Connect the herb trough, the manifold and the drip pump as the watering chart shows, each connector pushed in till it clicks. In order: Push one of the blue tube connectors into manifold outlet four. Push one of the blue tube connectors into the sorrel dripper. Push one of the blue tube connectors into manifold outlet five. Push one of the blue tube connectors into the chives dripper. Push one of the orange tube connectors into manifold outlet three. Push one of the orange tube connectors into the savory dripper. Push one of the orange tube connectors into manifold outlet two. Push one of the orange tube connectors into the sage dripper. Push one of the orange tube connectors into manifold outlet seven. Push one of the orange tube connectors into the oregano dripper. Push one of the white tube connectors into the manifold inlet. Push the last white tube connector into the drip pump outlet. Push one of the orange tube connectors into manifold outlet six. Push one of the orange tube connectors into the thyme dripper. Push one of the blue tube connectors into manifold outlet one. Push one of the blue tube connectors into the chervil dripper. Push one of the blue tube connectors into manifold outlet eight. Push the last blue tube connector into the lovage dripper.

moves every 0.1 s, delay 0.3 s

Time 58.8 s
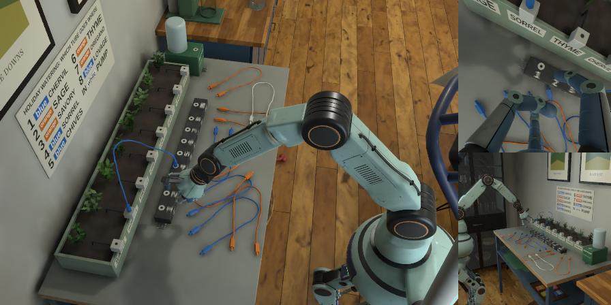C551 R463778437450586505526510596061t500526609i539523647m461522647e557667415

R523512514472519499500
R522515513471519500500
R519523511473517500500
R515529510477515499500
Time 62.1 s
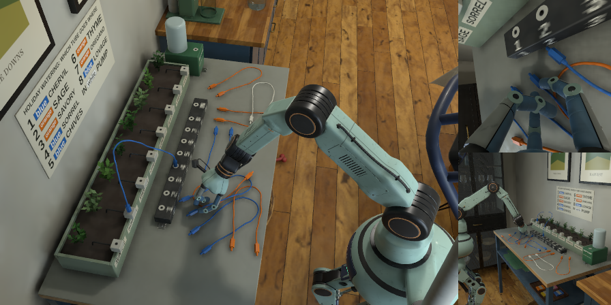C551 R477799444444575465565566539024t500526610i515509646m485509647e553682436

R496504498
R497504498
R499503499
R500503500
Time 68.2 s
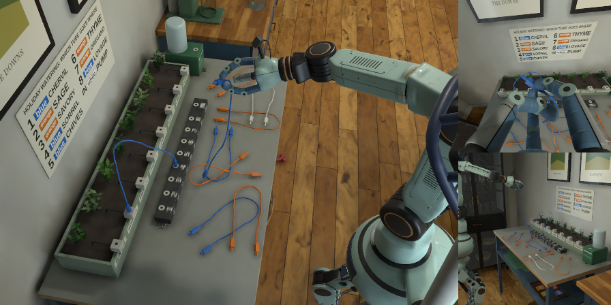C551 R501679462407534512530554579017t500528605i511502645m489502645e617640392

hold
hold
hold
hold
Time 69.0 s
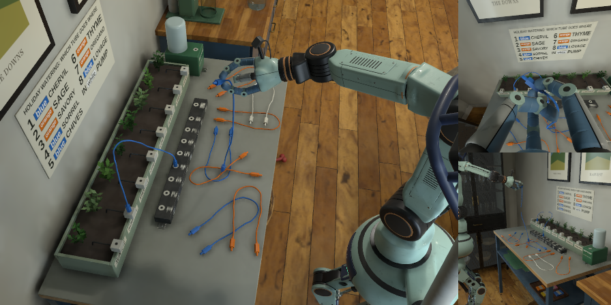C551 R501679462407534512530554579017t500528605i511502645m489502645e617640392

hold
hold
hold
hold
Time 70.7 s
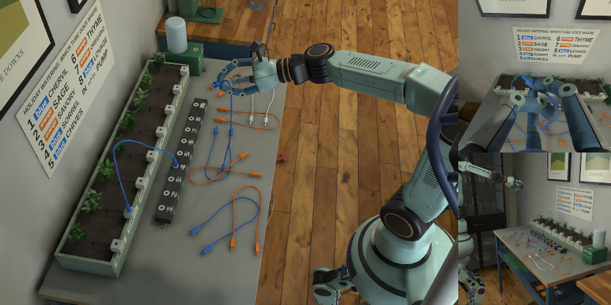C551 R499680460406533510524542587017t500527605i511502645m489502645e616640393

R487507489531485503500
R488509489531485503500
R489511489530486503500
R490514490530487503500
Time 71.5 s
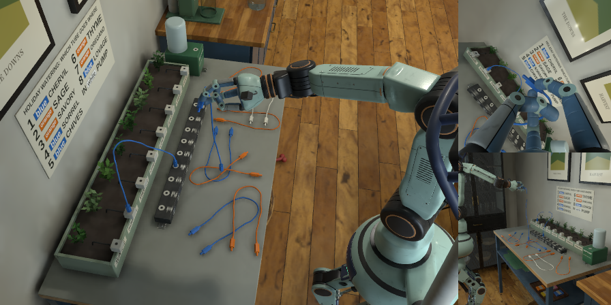C551 R488687450404526494483455588017t500527605i510503645m489502645e610640400

R493525494529490503500
R493529497529490503500
R491538507527492502500
R488547518522494500500
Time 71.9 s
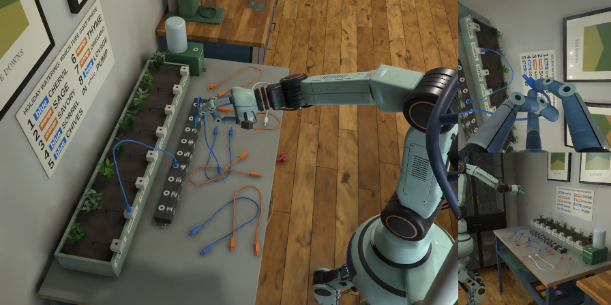C551 R485696447404524489474421556017t500528605i510503645m489502645e605641403

R486551529515497497500
R487553537509501496500
R488552539505502496500
R488552539504502496500
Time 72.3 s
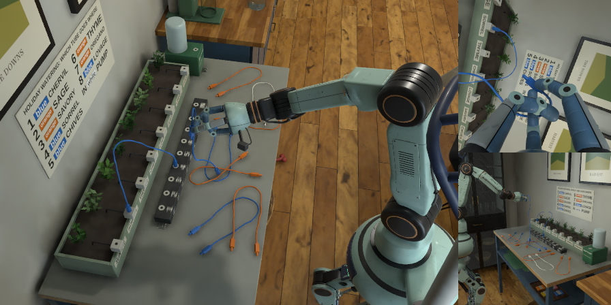C551 R480714451405527488471407521017t500528605i510503645m489502645e595645412

R488552540504502496500
R487552540504502497500
R487553541505502498500
R488552540505502499500
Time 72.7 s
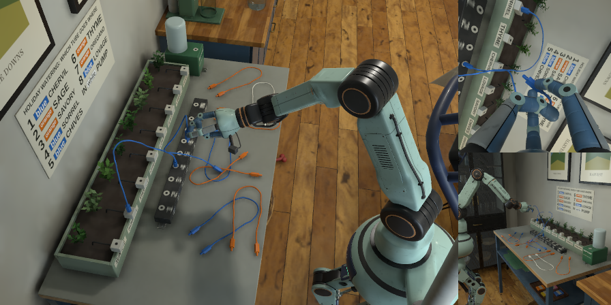C551 R475737468406534492465407514017t500527605i510503645m489502645e579655427

R488552540506502500500
R487553539507501500500
R486555535507501500500
R485554529506501501500
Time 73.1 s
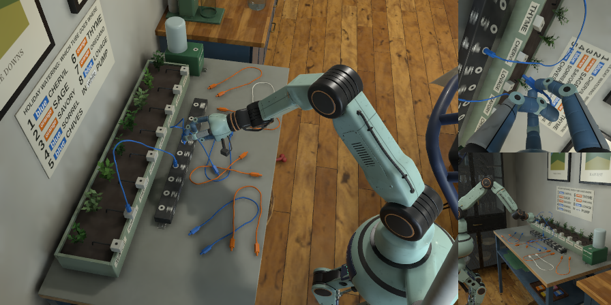C551 R469761486407537496463407508017t500528605i510503645m489502645e567672443

R487541517
R491527506
R496512501
hold
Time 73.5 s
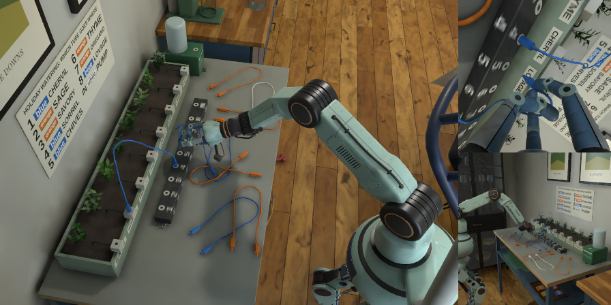C551 R463784500407536499464407499017t500527605i510503645m489502645e559694456

hold
hold
hold
hold
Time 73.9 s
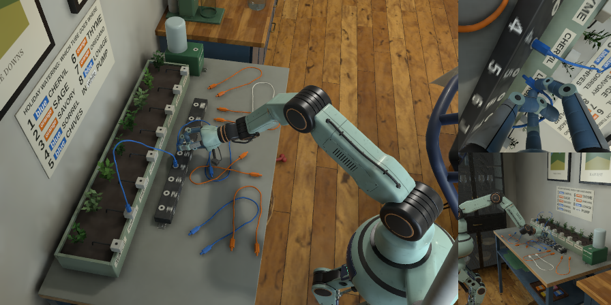C551 R461789501407536500464407499017t500528605i510503645m489502645e557701458

hold
R500501500502500500500
R500503499503500499500
R501504499504500498500
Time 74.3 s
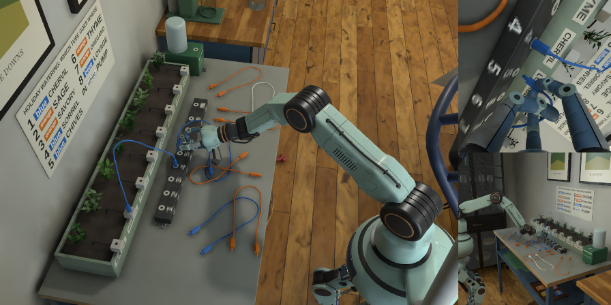C551 R461789501407536500464407499017t500528605i510503645m489502645e557701458

R501504499505500498500
R501504499504500499500
R501505500
R500505500
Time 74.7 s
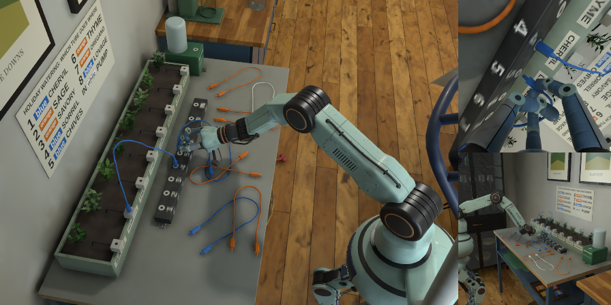C551 R461790501407537502462407495017t500527605i510503645m489502645e556701457

R500505500
R500505500
R501505501
R501505500
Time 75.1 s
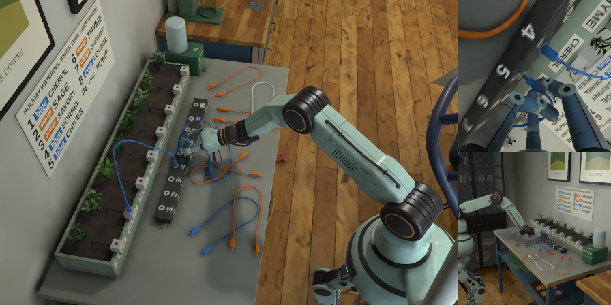C551 R462792501408538503462408492017t500528605i510503645m489502645e556702457

R501505500
R500506500
R500507500
R500507500
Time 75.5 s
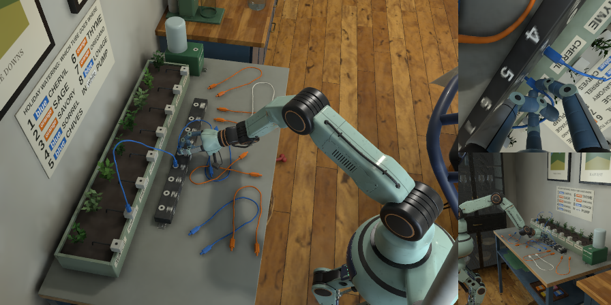C551 R462793501407538503462408492017t500527605i510504645m489504645e556703458

R499506500
R500500500
hold
hold
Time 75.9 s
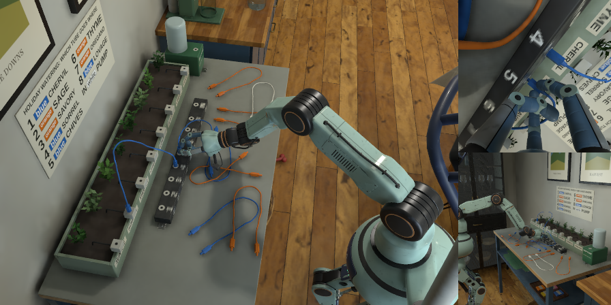C551 R462795501407537503462408492019t500528605i510506646m488506645e556704458

hold
hold
hold
Rt500498500i506503499m494503499
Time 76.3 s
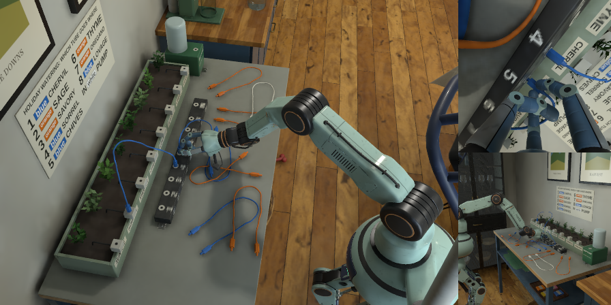C551 R462795501407538503462408492018t500528605i510505645m488504645e556704458

hold
hold
Ri507504501m494504501
Ri503502502m498503502
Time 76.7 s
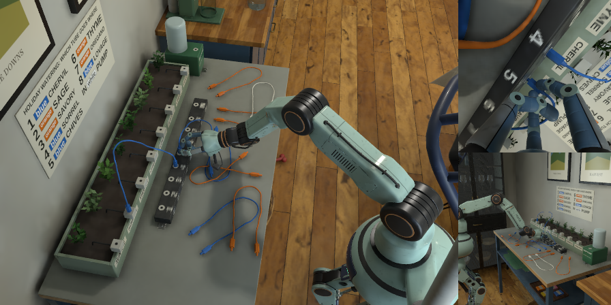C551 R462795501408538503462408493019t500526605i511506644m487505644e556704458

Rt500500501i501501502m500502502
hold
Rt500500502m502500501
Ri499500500
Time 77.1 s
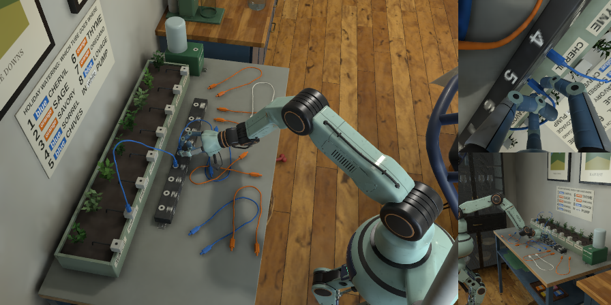C551 R462795501408538503462408492028t500526605i518509646m481509646e556704458

Rt500500502
Rt500501502
hold
R500499499t500500501
R498496500499500498500
R496492500498501496500
R495490500498501495500
R495491500499501496500
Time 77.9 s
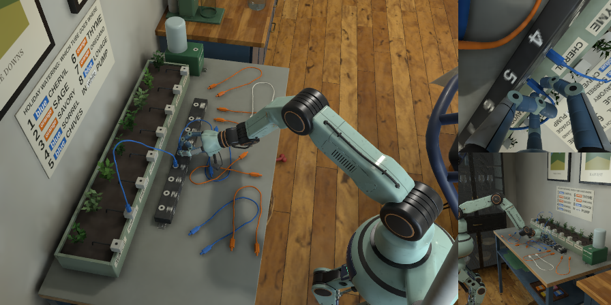C551 R462794501408538503462408493027t500526609i517509646m483509647e556704458

R497495501
R499498500499500499500
hold
hold
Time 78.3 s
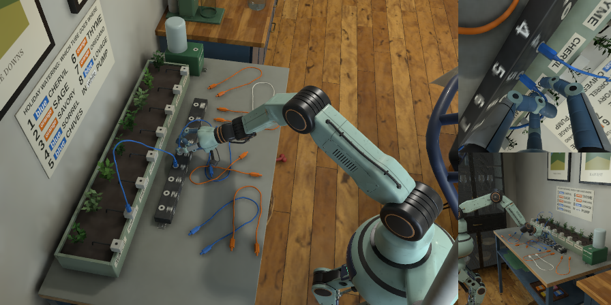C551 R460791501410544503456410495027t500526609i517509646m483509647e556700456

hold
Rt500502497i493497501m507496501
Ri486492493m514492493
Rt500501497m514492492
Ri487492492m514492492
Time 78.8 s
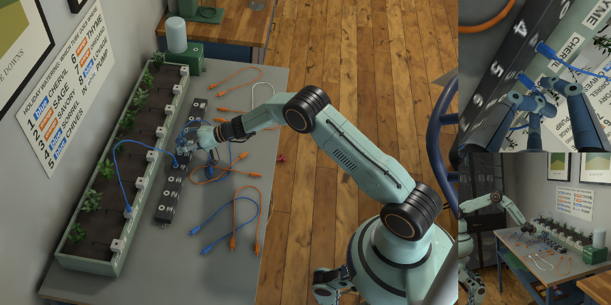C551 R460790501410544503456410496026t500526609i517509646m483509647e556699456

Ri487493491m514494491
R501501500i486495491m514495491
Rt500500499m514496491
Rt500500498
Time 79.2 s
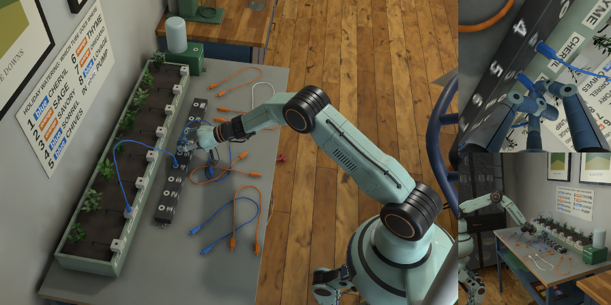C551 R460790501410544503456410496014t500527606i508503643m492503643e556699456

hold
hold
R500503500
R498505500
R498508500
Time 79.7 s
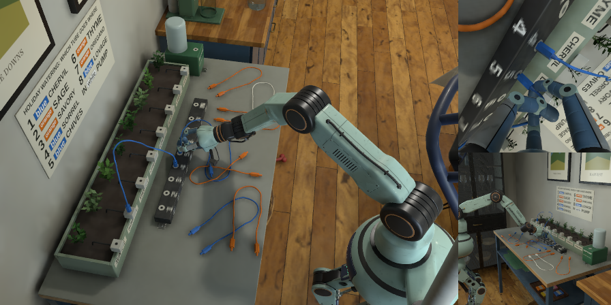C551 R460790501410544503456410496013t500527604i508502642m492502643e556699456

R500511500
R500514500
R500516500
R500517499
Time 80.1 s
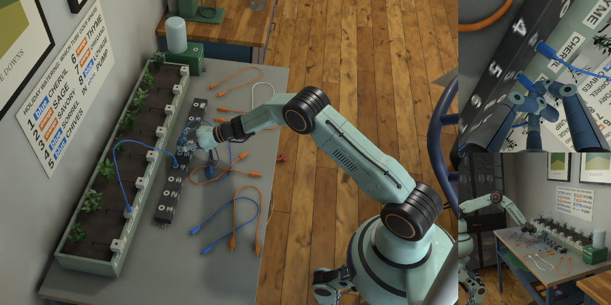C551 R459791501410544503456410496013t500527604i508504642m492503643e555700456

R500517499500500499500
R500515499
R500512499
R500503499
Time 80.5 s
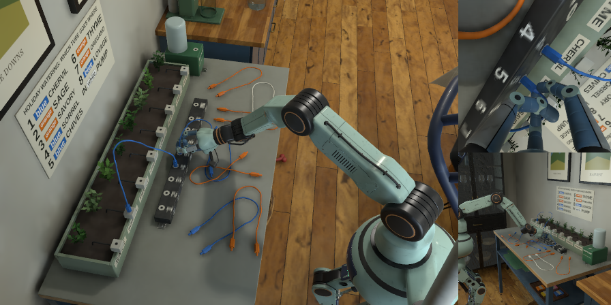C551 R459793501410543503457410496017t500527604i507508643m492508643e555703456

R500495499t500500501
R500495500t500500502
Rt500500501i486494491m515494491
Rt500500498m515497492
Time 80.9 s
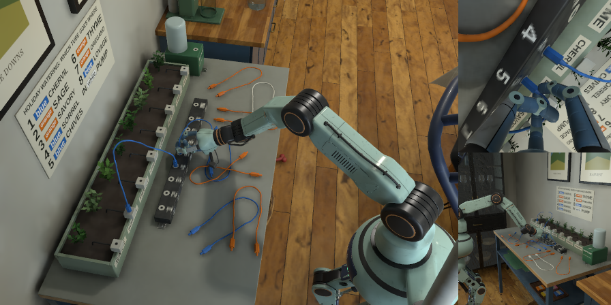C551 R459794501410543503457410495018t500527604i507509643m492509644e555703456

hold
hold
hold
hold
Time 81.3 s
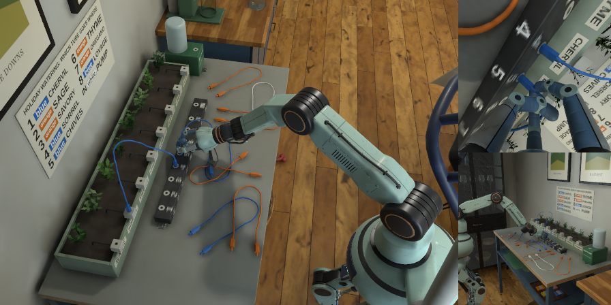C551 R459792501410544503456410496013t500527605i508504642m492504643e555701456

hold
Rt500499504i506504499m494504499
hold
Rt500499504i507503499m493503499
Ri509504501m493503499
Rt500499499i505502504m496502503
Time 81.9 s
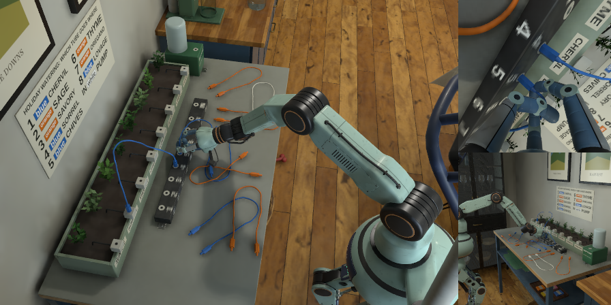C551 R459792501410544503456410496014t500527604i508505642m492504643e555701456

Ri500500503m500501503
Rt500500498i496498502m503499502
Ri498499502m502500502
hold
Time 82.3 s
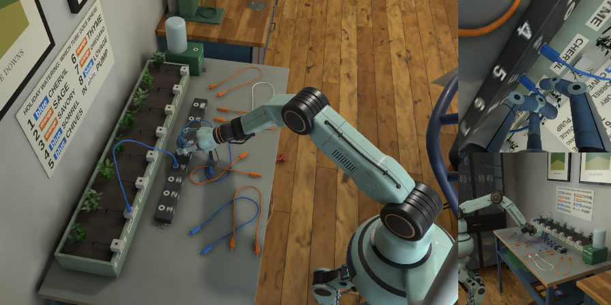C551 R459792501410544503456410496026t500526607i517509642m484508642e555701456

Rt500500501m500501502
Rm500500501
Rt500500502
R501499500t500500502
R508494499t500500502
R518487499t500500502
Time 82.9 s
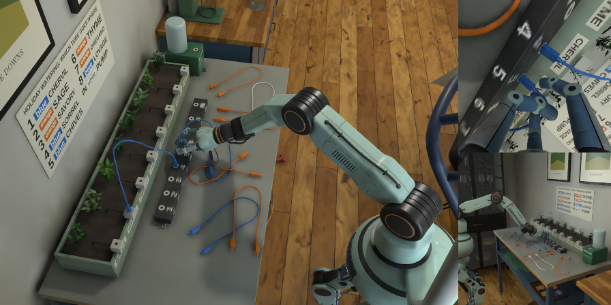C551 R459792501410544503456410496024t500526606i516508646m485509646e555701456

R530478497
R539471494
R542468491
R540469490
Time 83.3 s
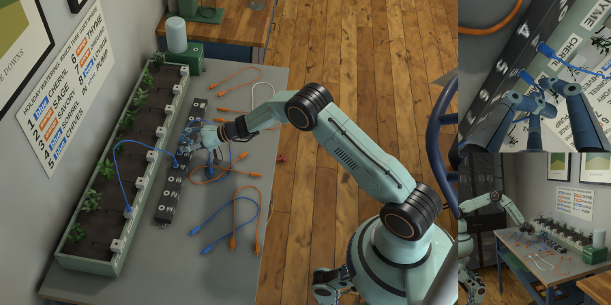C551 R465788501410544503456410496024t500526609i516508646m485509646e557697456

R530476492
R519486495
R509493498
hold
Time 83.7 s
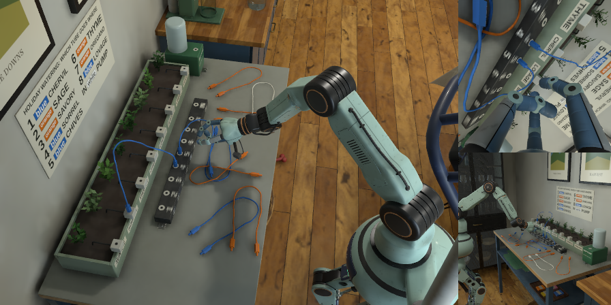C551 R482775497410544504456410496024t500526609i516508646m485509646e567680452

hold
hold
hold
B500496500
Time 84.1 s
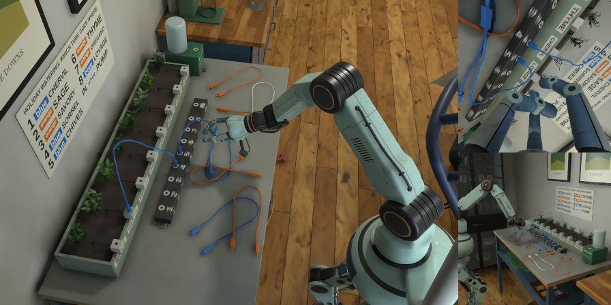C551 R486772496410544503456410496024t500526609i516508646m485509646e570675451

B500489500
B500482500
B500476500
B500471500
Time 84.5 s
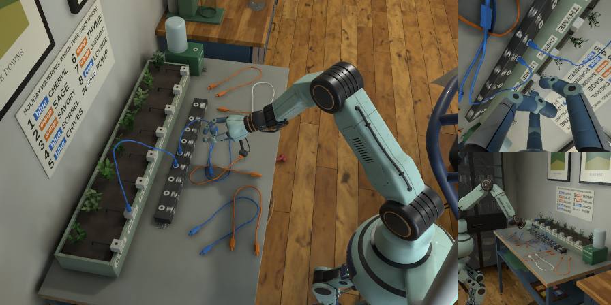C551 R486772497410544503456411495024t500526609i516508646m485509646e570676451

B500468500
B500468500
B500469500
B500472500
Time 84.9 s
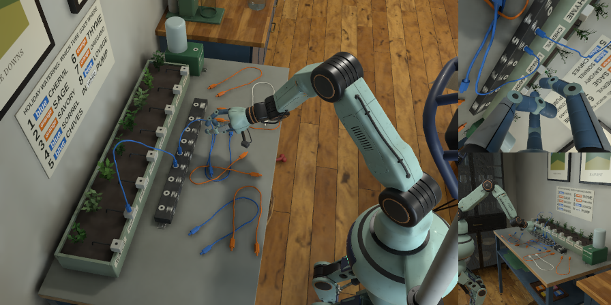C551 R488772508410544503456411496024t500526609i516508646m485509646e572676461

B500476500
B500482500
B500489500
hold
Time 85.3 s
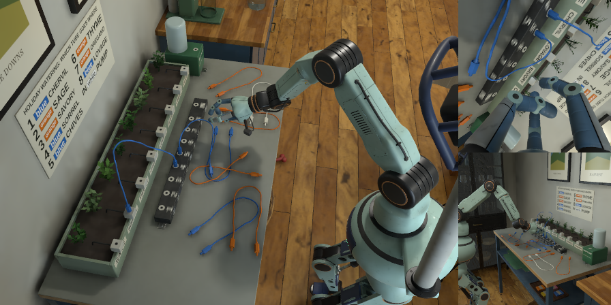C551 R490773521410544503456410496024t500526609i516508646m485509646e574676474

hold
hold
hold
hold
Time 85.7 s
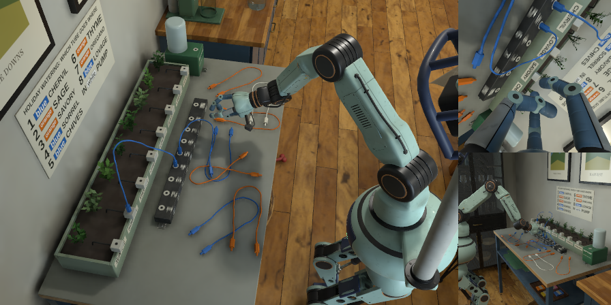C551 R491773525410544503456410496024t500526609i516508646m485509646e575676480

hold
hold
hold
R500493499498501498500
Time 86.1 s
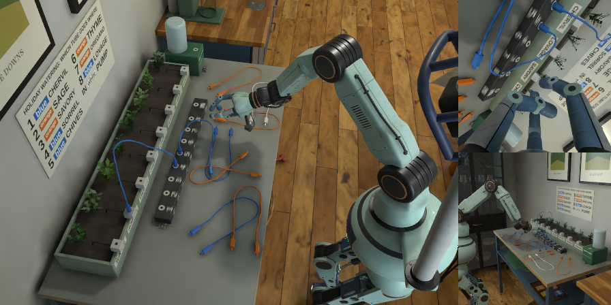C551 R490773525410544503456410496024t500526609i516508646m485509646e575676480

R499488496496504495500
R498492490491507490500
R497500487486510485500
R497503488486511484500
R497504489488510486500
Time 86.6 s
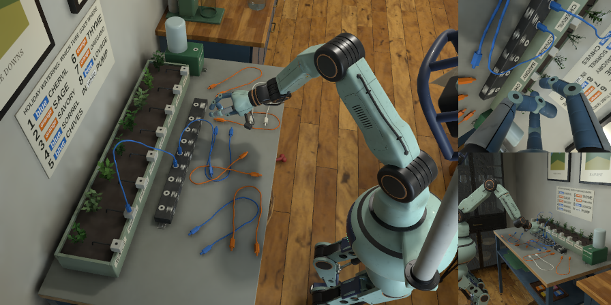C551 R490770524412547504453412499024t500526609i516508646m485509646e576673477

R498504490489509488500
R498504492490508489500
R498503493491508490500
R498502494492508490500
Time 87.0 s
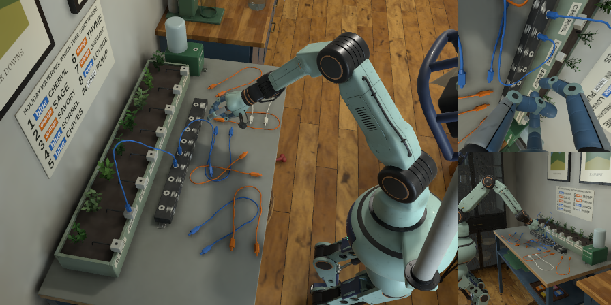C551 R490771519425566505437426524024t500526609i516508646m485509646e576668470

R498503493492507490500
R498503493492507491500
R498504493492507491500
R498505492491508490500
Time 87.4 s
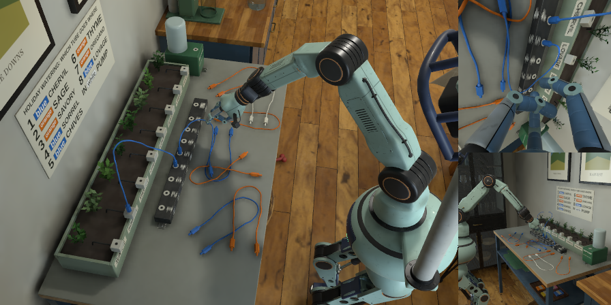C551 R489773516436577504431441541024t500526609i516508646m485509646e574667467

R498505492490509489500
R498505492489509488500
R497506490487510486500
R497507489486512484500
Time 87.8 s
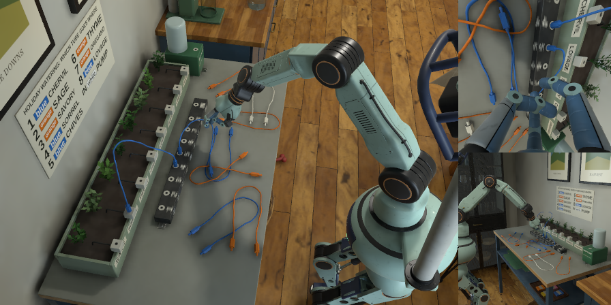C551 R488775512448585500429457555024t500526609i516508646m485509646e572668466

R497509487484514481500
R496510485481516479500
R495511485480517478500
R496512485480517478500
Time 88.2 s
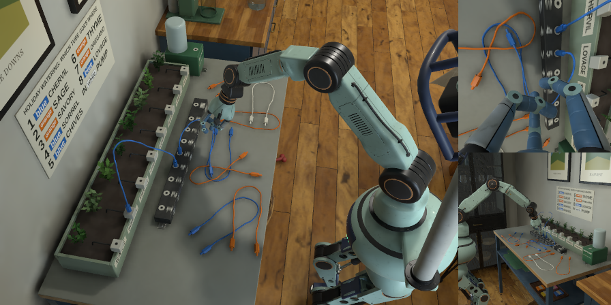C551 R488778508466593490433483572024t500526609i516508646m485509646e566674467

R496513484480517478500
R495515484480516479500
R496523484482514481500
R498530486485512484500
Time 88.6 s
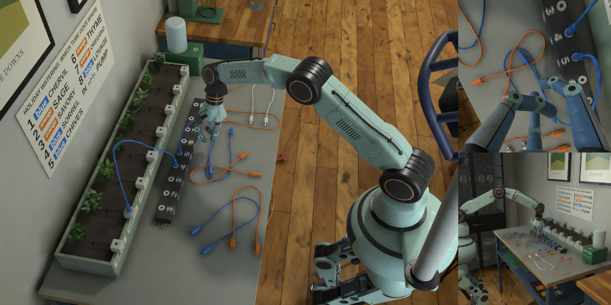C551 R487782501492594468454525585024t500526609i516508646m485509646e557691473

R500528490490507491500
R501522494
R500512497499501500500
hold
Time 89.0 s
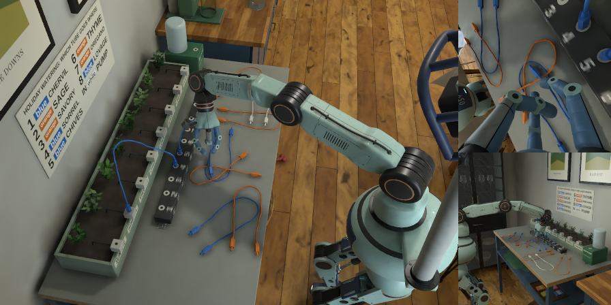C551 R486791494509583445485556582024t500526609i516508646m485509646e550720479

hold
hold
hold
R500501498
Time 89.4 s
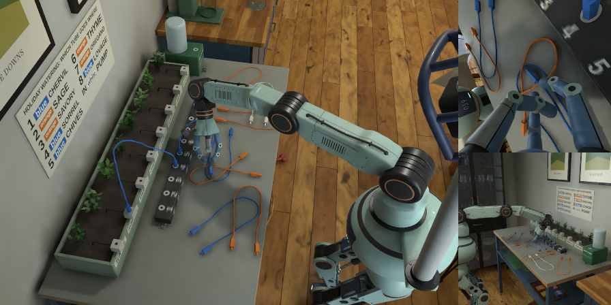C551 R486797492509581442488559580024t500526609i516508646m485509646e549727479

R501501496500501500500
R501501495
R501501495500501500500
R501502494
R500501494500501500500
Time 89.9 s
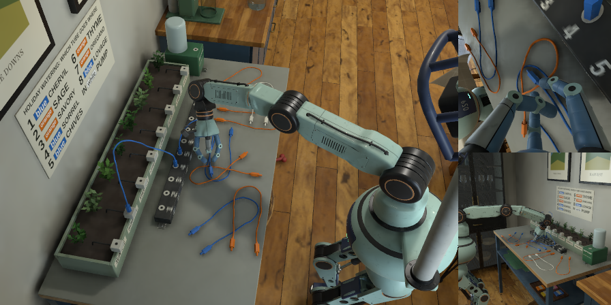C551 R486797491509581442488559580024t500526609i516508646m485509646e549725479

R500502495
R501502495499501500500
R501501495499502500500
R501501495
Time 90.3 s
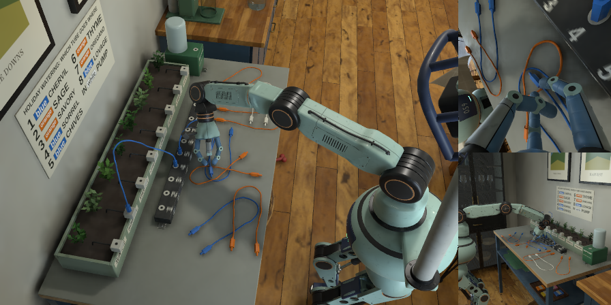C551 R487798489508581442489559580024t500526609i516508646m485509646e549720478

R501502494500501500500
R500502496
R500502498
R500503500
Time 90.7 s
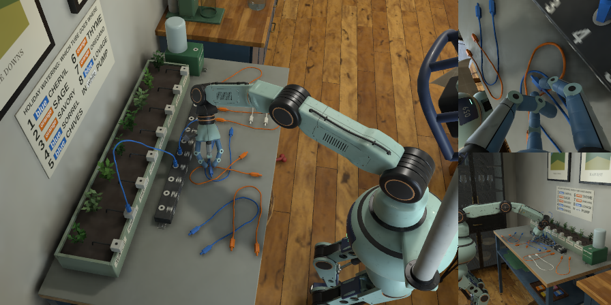C551 R487799487507580441491560580024t500526609i516508646m485509646e549718477

R500504500
R500504500
R500503500
R500503500
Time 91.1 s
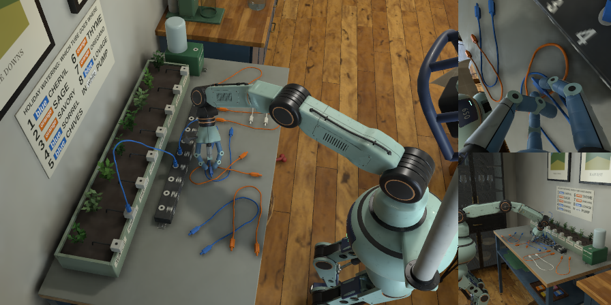C551 R487800486506580441491560580024t500526609i516508646m485509646e549717477

R500504500
R500504500
R500504500
R500503500
